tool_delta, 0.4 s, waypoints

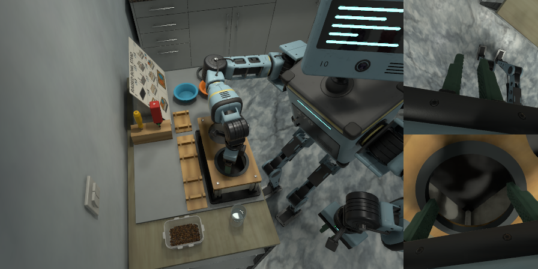R 104 894 516, 0 100 -1, 33 1 94, 99. L 370 806 206, 0 100 0, -52 0 85, 22. Base. Camera 1858, -1 81 59, 100 2 0

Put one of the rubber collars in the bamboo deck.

R500500507500500500511
